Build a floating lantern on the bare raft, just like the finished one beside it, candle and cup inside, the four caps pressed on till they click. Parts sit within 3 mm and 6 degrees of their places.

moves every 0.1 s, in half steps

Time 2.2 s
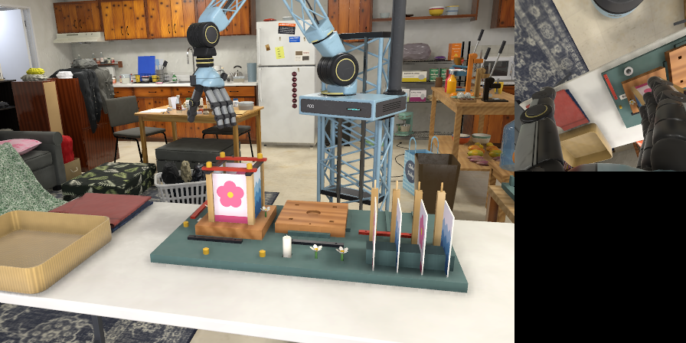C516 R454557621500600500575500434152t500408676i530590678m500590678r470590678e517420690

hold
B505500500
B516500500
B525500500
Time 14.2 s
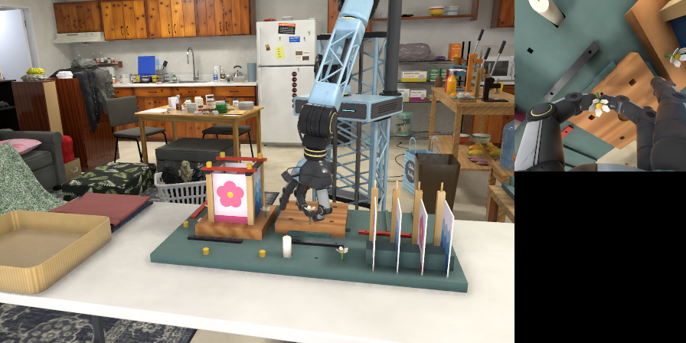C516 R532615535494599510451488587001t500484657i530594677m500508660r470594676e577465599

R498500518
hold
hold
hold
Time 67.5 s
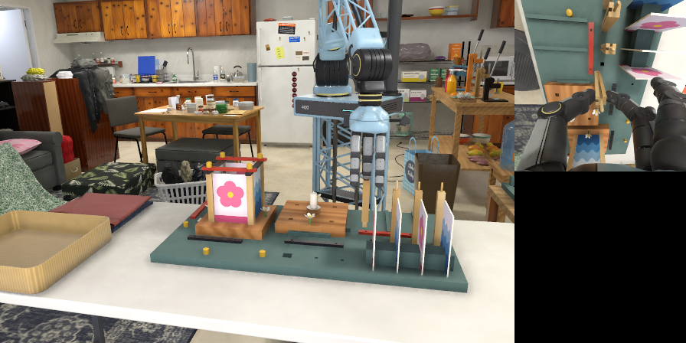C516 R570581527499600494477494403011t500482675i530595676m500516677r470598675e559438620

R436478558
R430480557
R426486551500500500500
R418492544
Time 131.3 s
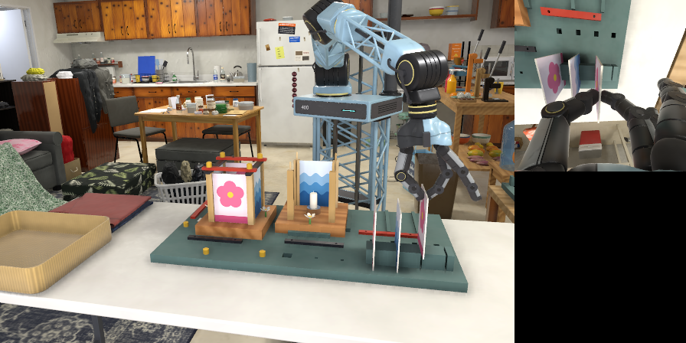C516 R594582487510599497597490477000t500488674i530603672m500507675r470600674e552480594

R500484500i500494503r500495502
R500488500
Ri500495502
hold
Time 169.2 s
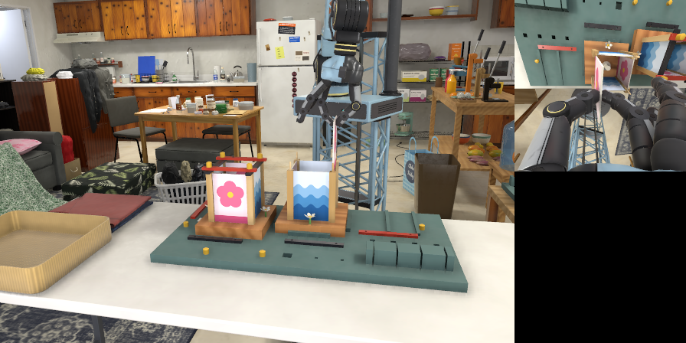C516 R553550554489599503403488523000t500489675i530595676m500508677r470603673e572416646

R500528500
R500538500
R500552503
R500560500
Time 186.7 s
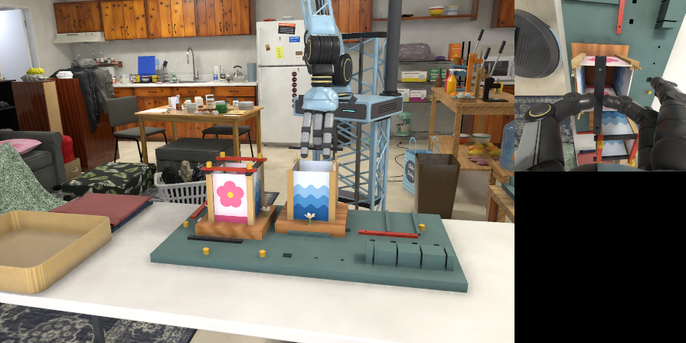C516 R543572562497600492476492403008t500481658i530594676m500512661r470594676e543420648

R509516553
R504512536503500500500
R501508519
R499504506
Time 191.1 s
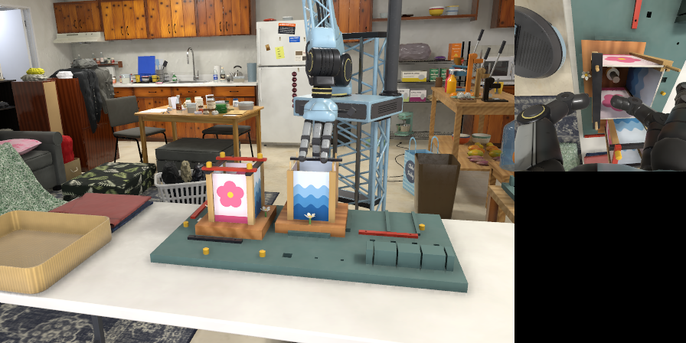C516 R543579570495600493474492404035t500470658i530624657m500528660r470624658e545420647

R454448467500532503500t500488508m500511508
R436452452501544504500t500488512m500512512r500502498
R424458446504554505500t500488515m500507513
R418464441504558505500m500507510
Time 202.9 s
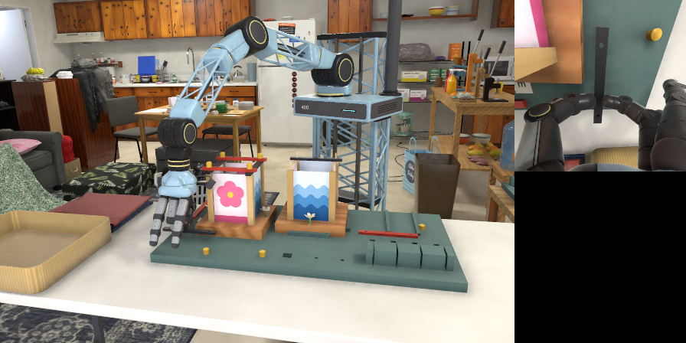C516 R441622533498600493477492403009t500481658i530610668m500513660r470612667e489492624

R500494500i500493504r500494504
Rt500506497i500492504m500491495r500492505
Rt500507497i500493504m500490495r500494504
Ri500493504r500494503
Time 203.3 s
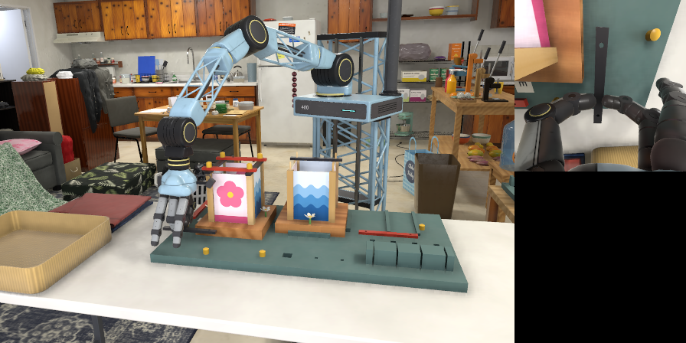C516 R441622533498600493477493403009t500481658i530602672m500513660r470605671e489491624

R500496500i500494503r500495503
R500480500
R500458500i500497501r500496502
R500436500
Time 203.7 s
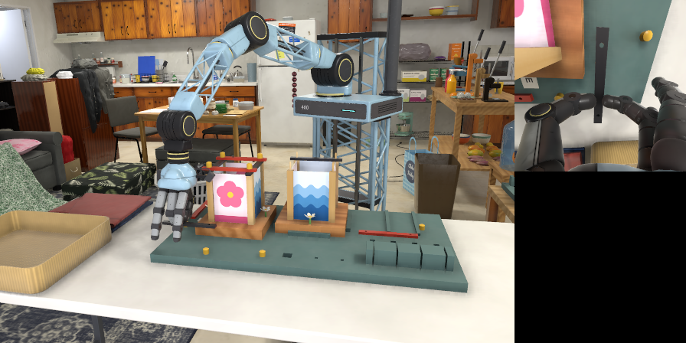C516 R441616533498600493477492403008t500481658i530596675m500513660r470599675e490488625

R500422500
R498410501i500499501r500498501
R501404502e505448521
R504400502
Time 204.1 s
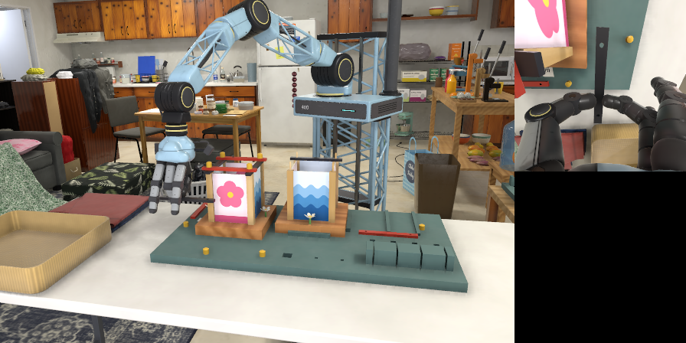C516 R441596533497600492477492403008t500481658i530595676m500513660r470597676e492477629

R511402502
R530408503
R549416507
R566430509502500499500
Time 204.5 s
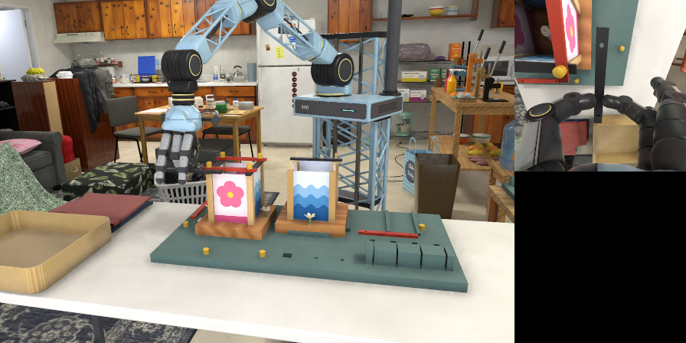C516 R447578534497600492477492403008t500481658i530594676m500513660r470597676e497462634

R579444510
R586456510
R589464510
R590474512504500499500
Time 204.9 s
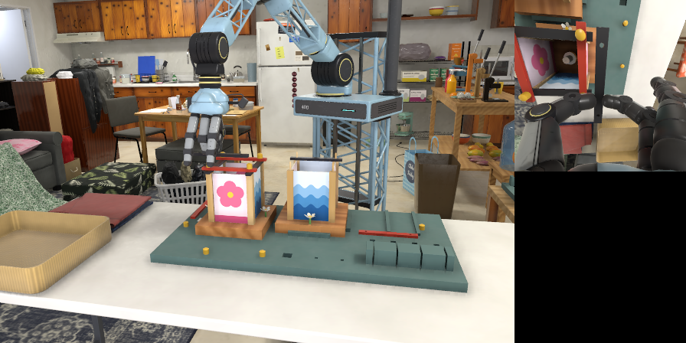C516 R468567536497600493477492403008t500481658i530594677m500513660r470597676e506448637

R588480513
R589486510
R588490513
R590496512
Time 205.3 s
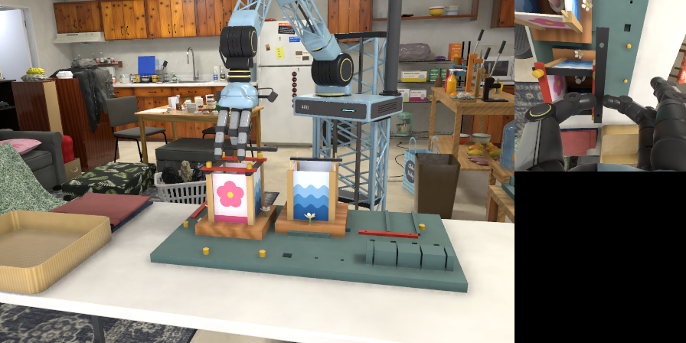C516 R487565539497600494477494403008t500481658i530594677m500513660r470597676e516439639

R587498511e532474507
R589502510
R588504513502500499500
R588508513
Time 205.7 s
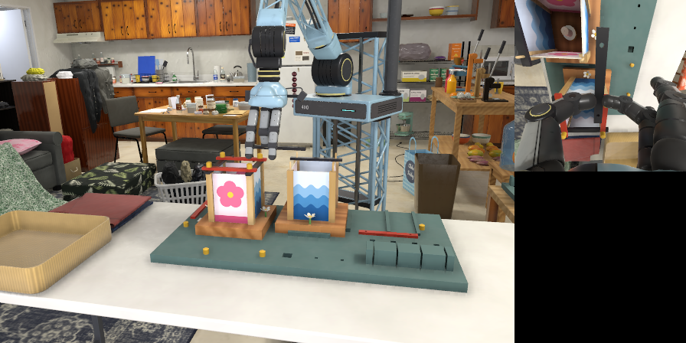C516 R507565541497600494477494403008t500481658i530594677m500513661r470597676e525433640

R587510511502500499500
R581514510
R573516509502500499500
R559520510
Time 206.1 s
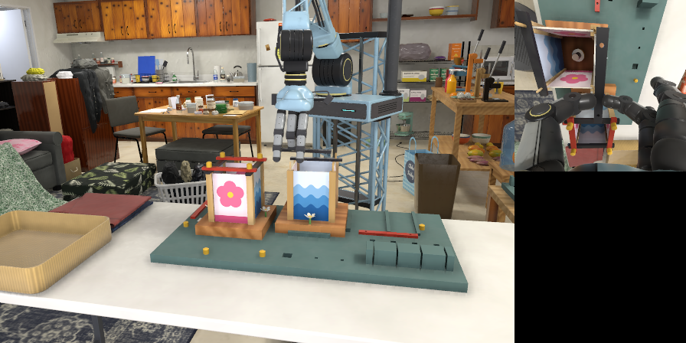C516 R524569543497600495477495403008t500481658i530594677m500513661r470597676e533430638

R544520506
R525522504
R511522502
R503518500
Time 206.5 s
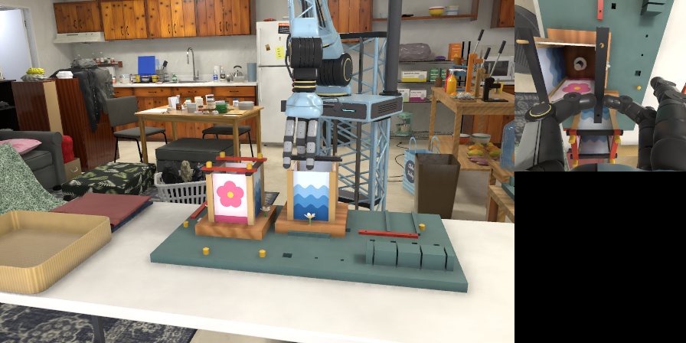C516 R529573543498600496476495403008t500481658i530594677m500513661r470597676e535431636

R498512501
hold
hold
R500500500
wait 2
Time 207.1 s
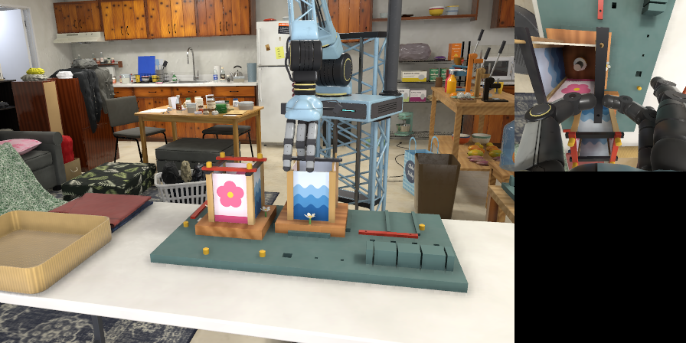C516 R529575544498600496476495403008t500481658i530594677m500513661r470597676e535432635

R498504501
R498508501500500497500
R498512501
R500512500
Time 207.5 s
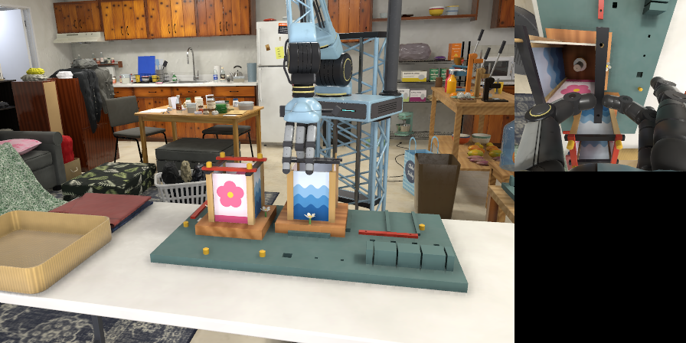C516 R529577544499600496476496403008t500481658i530594677m500513661r470597676e533432635

R503510500
R500506500
hold
hold
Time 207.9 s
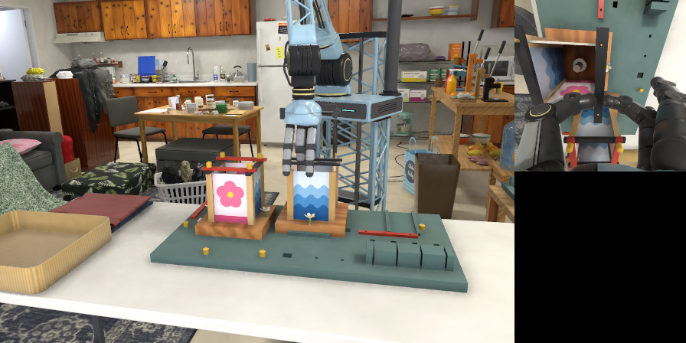C516 R529578544499600496476496403008t500481658i530594677m500513661r470597676e533433634

hold
R500506500
R500514500
R500518500
R501518502
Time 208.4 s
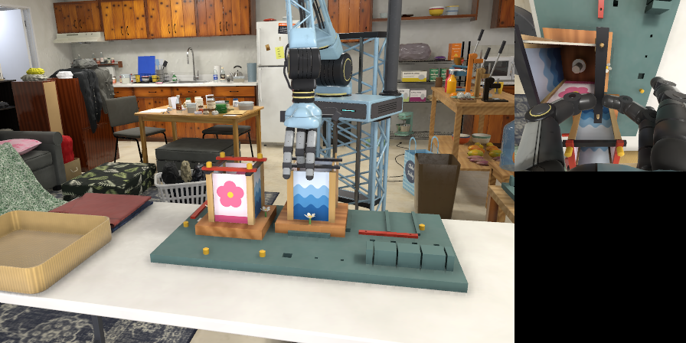C516 R529580543499600496476496403008t500481658i530594677m500513661r470597676e533434633

R500514503
R498508501t500505498m500492496r500499500
R500504500t500502499m500497498r500499500
Rt500499500m500501500r500501500
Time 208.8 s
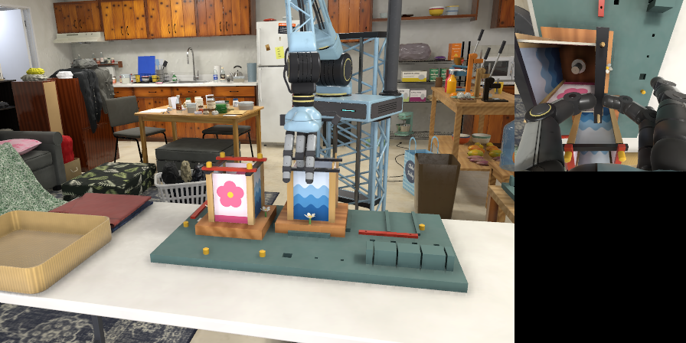C516 R529582544499600496476496403008t500481658i530594677m500513661r470596676e533435632

Rr500501500
Rt500498500m500501500
R500500500t500498500m500502500
Rt500496500m500504500
Rt500494500i500510495m500508500r500509495
Rt500493500i500519490m500509500r500515491
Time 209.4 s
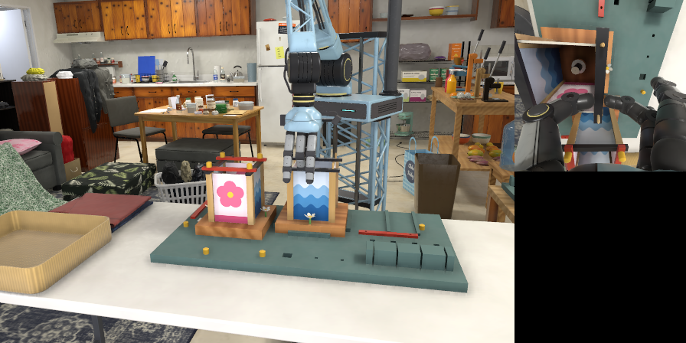C516 R529583544499600496476496403017t500477658i530596676m500517660r470599675e533435632

Rt500496500i500523486r500516490
Ri500518487r500515490
Ri500512491r500514490
Ri500507494r500510492
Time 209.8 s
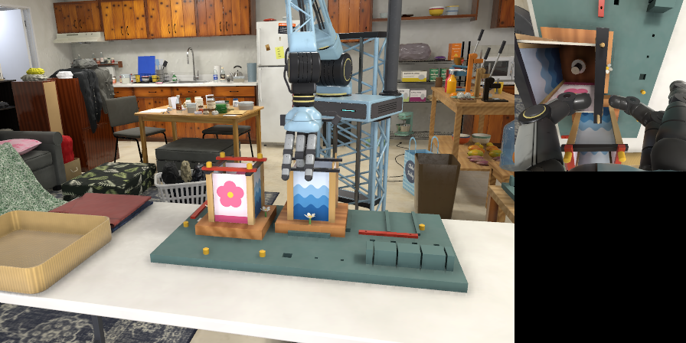C516 R529583544499600496476496403027t500474658i530618662m500524661r470617664e533435632

Ri500504496
Rr500503497
Ri500502499
hold
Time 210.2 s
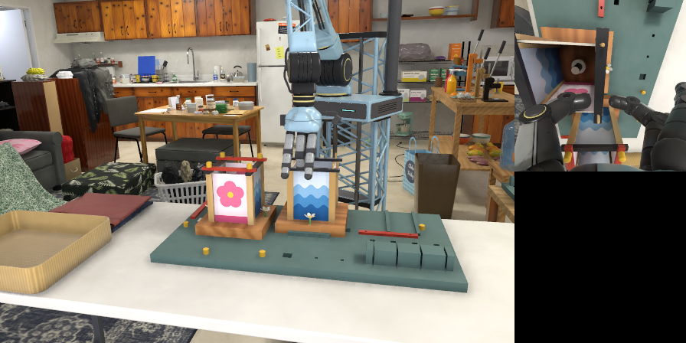C516 R529583544499600496476496403028t500473658i530624657m500524661r470622659e533435632

Rr500504497
hold
R498496501t500499500m500501500r500503497
R494482502t500495500m500505500r500501499
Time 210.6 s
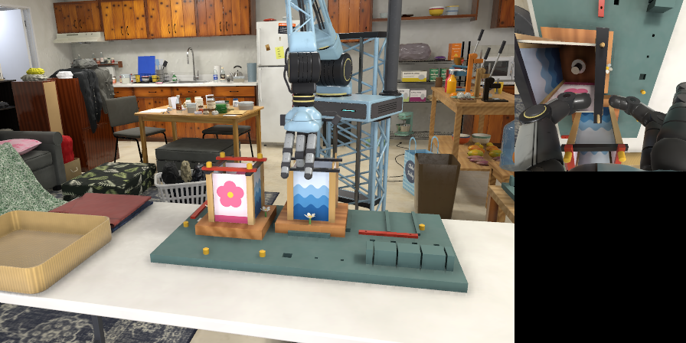C516 R529582544499600496476496403028t500473658i530625657m500524661r470624657e533435632

R486466505499500498500t500492500m500508500
R468458513499498496500t500489502m500511502
R446458521503498493500t500488507m500511507
R425462527503500490500t500489512m500512512e444496543
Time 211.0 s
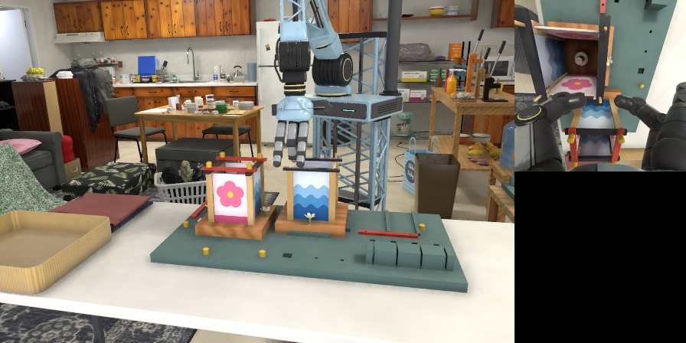C516 R522574546502600496477496403049t500463660i530625657m500535663r470625657e529432638

R410466533503500488500t500488516m500510514
R404470537502498486500m500507510
R402476539503498488500t500495506
R401482537503500488500t500498502m500501502
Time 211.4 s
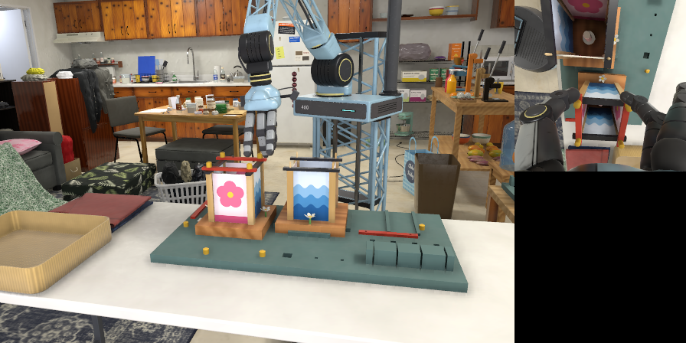C516 R502567554510599498478500402072t500451676i530625657m500546677r470625657e516432648

R403488536503500488500
R399494538503498488500
R401500537503498488500t500501499
R401510537503500488500
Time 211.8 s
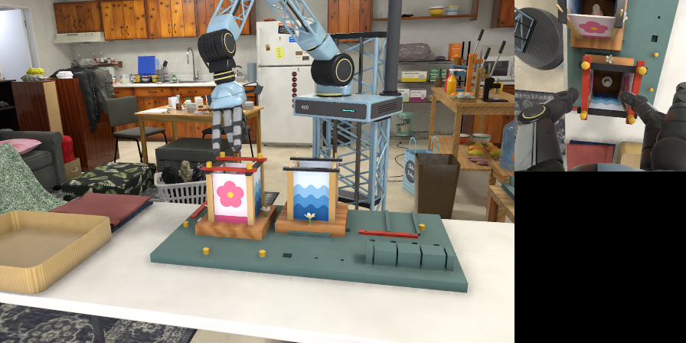C516 R481566563520598500480504402074t500450676i530625657m500547678r470625657e503438655

R401520537503500488500
R401530537503498488500
R402540536503498488500
R409552534503500490500e433572506
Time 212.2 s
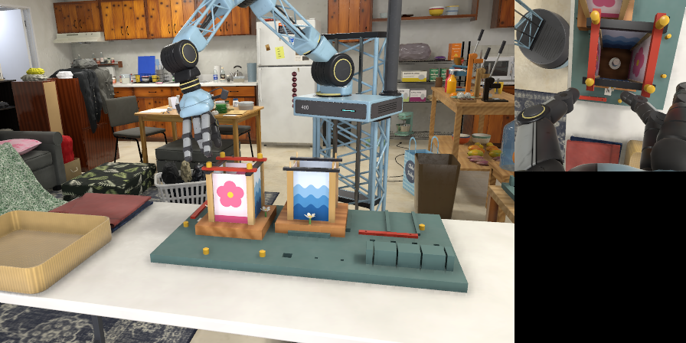C516 R462570570528596502481508402073t500451676i530625657m500547678r470625657e489449657

R419564531503500490500
R435574527503500493500
R453582517502500496500
R474584509500498497500
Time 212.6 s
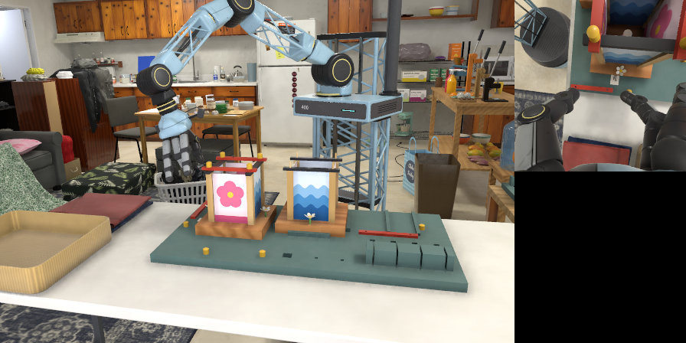C516 R446585577535594504482511402073t500451676i530625657m500547678r470625657e477466657

R489586505
R497582502
R502576499
R502564499
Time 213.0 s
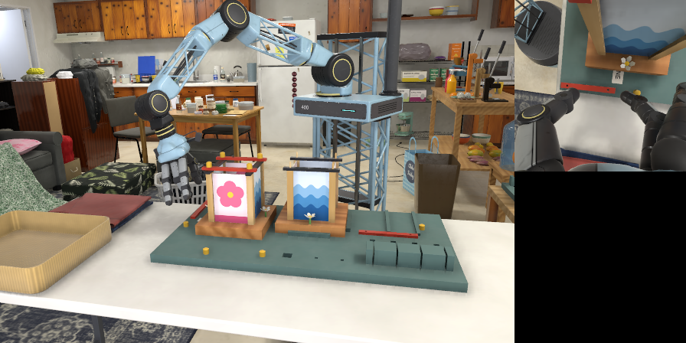C516 R443605578536593505483512402073t500451676i530625657m500547678r470625657e473477654

R500552500
R501532502
R500516500
R500506500
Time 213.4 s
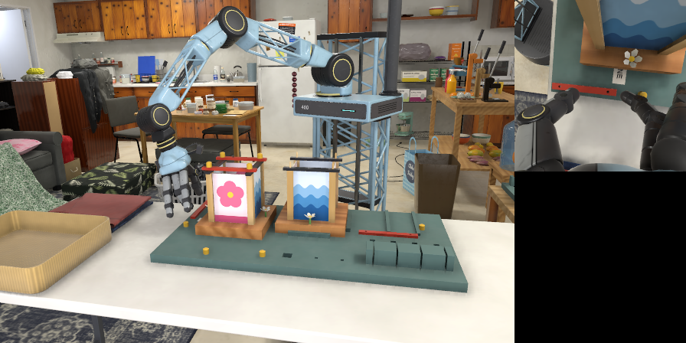C516 R443613578536593505483511402073t500451676i530625657m500547678r470625657e472482652

hold
hold
hold
hold
R500482500
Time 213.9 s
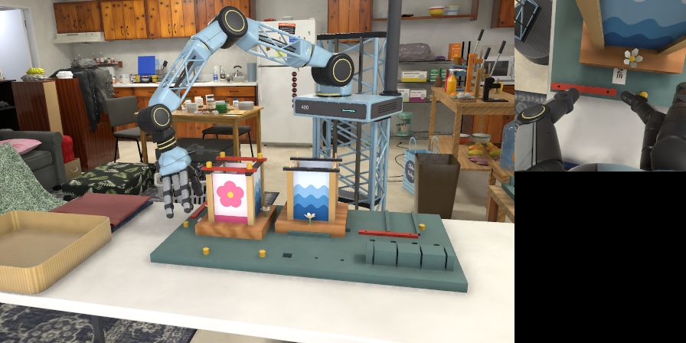C516 R443614578535593504483511402073t500451676i530625657m500547678r470625657e472482652

R500462500
R501442502
R500430500
R500420500
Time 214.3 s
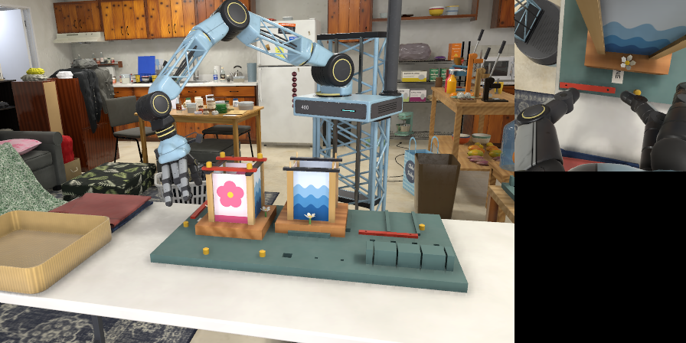C516 R443602578535594504483511402073t500451676i530625657m500547678r470625657e474475654

R502414499
R506410498e517452517
R513412498500496500500e519452516
R533418491501490502500e529448509
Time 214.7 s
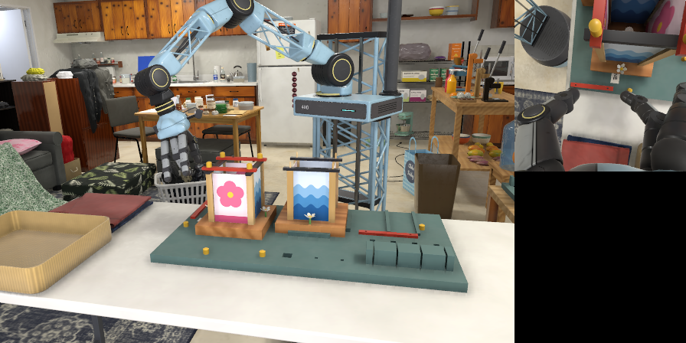C516 R444583577535594504484510402073t500451676i530625657m500547678r470625657e478463658

R554426483500484503500e539446499
R576440475499476506500e546446492
R590452475499472506500
R598466472499470506500
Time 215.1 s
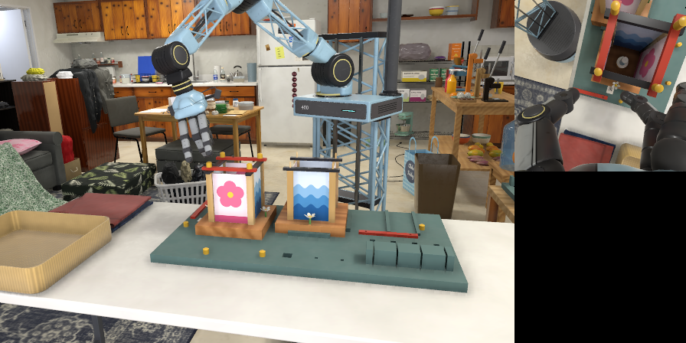C516 R460570573530595509500509400073t500451676i530625657m500547678r470625657e488451657

R601478469499470506500
R604488470497470507500
R601494472496470505500
R601498472496470505500
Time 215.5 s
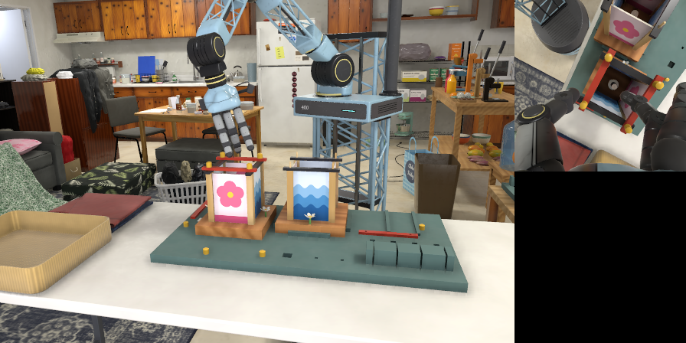C516 R482566566522597513522508403073t500451676i530625657m500547678r470625657e498443653

R602504471496468505500
R602508471496468505500
R601508472495470506500e532488477
R601508472494470505500
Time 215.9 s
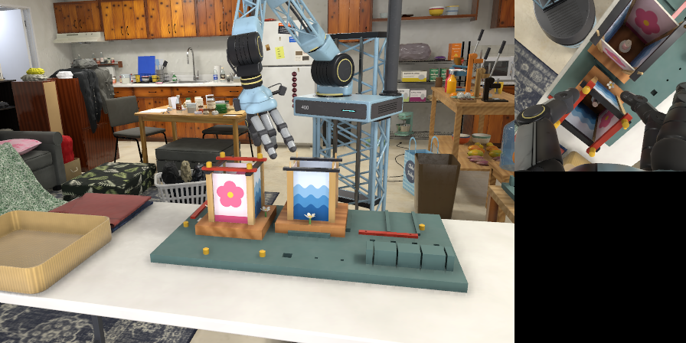C516 R504568559514598514544507411073t500451676i530625657m500547678r470625657e507440647

R601506472494470505500
R602504471494470505500
R601500472492470503500
R600500475494470502500
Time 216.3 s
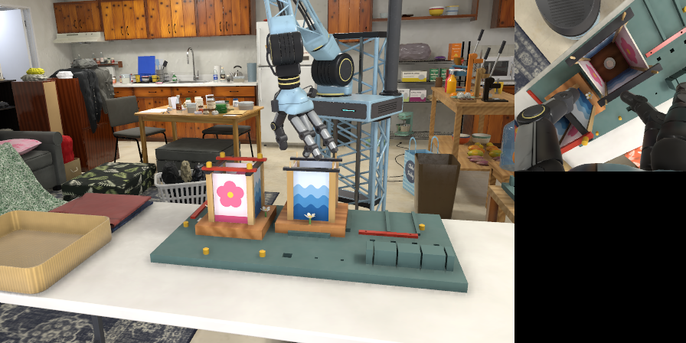C516 R523569553508599513561505421073t500451676i530625657m500547678r470625657e515438641

R600500475494470502500
R602506471492470503500
R601510472492468503500
R602516474491468501500
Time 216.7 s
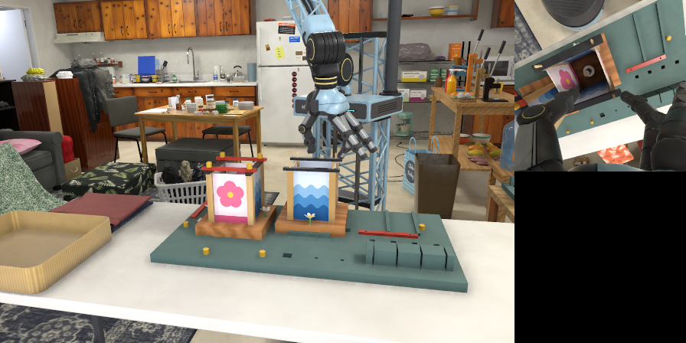C516 R548570546503600509580503440073t500451676i530625657m500547678r470625657e524438634

R601524472491470501500e530518463
R599538473493470500500
R598552471492470499500
R593566475492472499500
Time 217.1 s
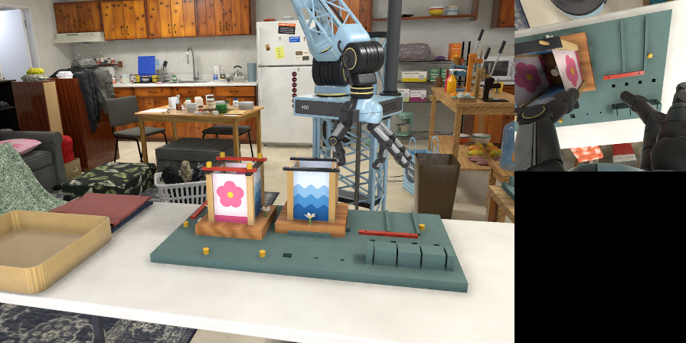C516 R570578540501600504592501460073t500451676i530625657m500547678r470625657e532443624

R584576479493474500500
R566586482493480500500
R547590486494486499500
R525588494496492498500
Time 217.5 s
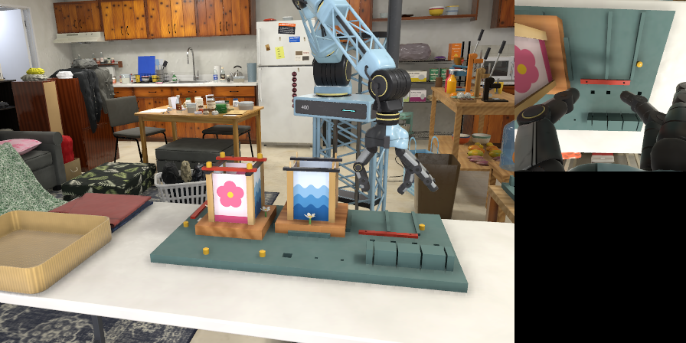C516 R585597535500600500597500475073t500451676i530625657m500547678r470625657e539454612

R509584499
R503572500
R498558501e500534480
R498536501e498524487
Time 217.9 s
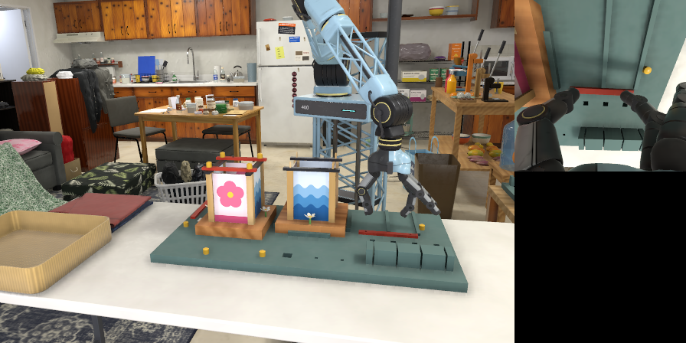C516 R587611535501600500597499476073t500451676i530625657m500547678r470625657e541464605

R498520501
R500506500
R498502501
R497500500
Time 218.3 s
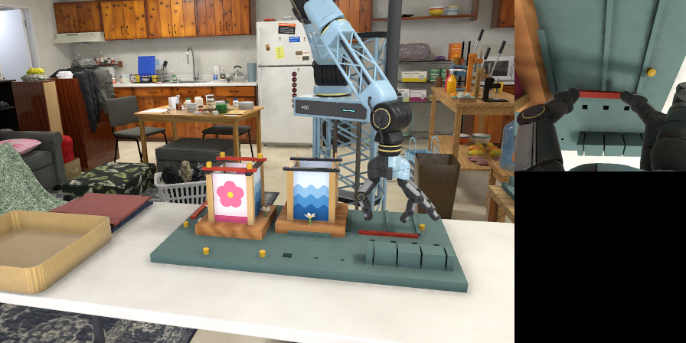C516 R587616535501600499597499476073t500451676i530625657m500547678r470625657e541465604

hold
R500500500
R500506500
R500512500
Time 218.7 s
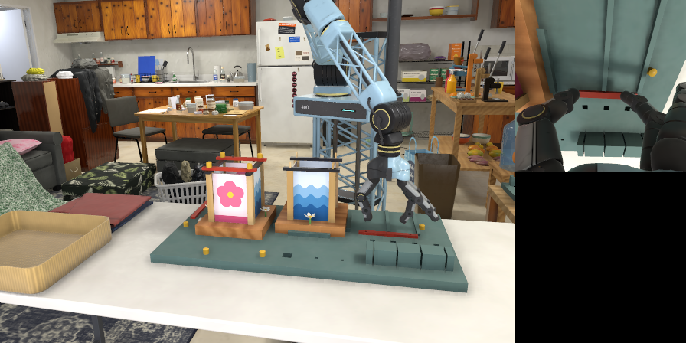C516 R587616535501600499597499476073t500451676i530625657m500547678r470625657e541466604

R499522498
R497530500
R498528501
R500520500498498501500
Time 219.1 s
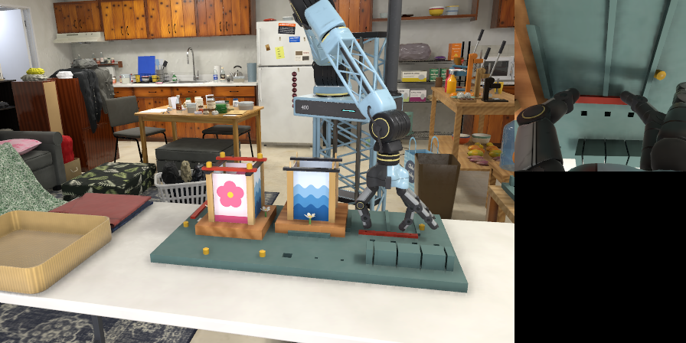C516 R586622534501600499597499476073t500451676i530625657m500547678r470625657e541469602

R501512502
R500506500500500500500
R498502497
R497500492
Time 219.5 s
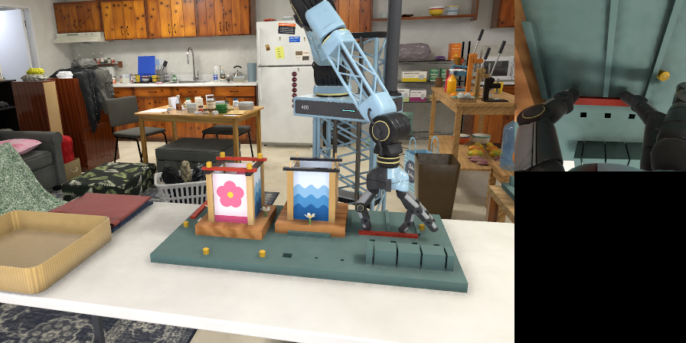C516 R586624534501600499597499477073t500451676i530625657m500547678r470625657e542471601

R498500487
R496500481
R494500475
R495498472
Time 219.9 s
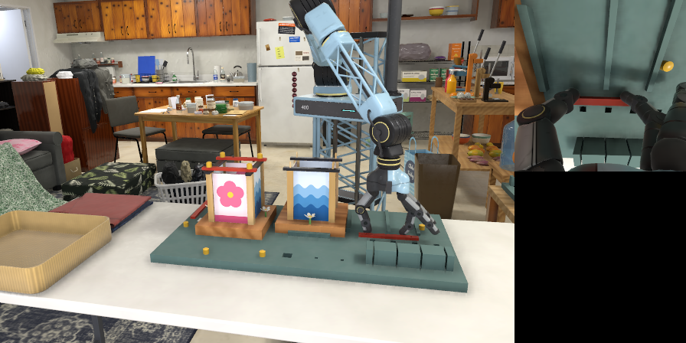C516 R585624529501600499597499477073t500451676i530625657m500547678r470625657e541473600

R495498472
R494500475
R495500479
R496500484
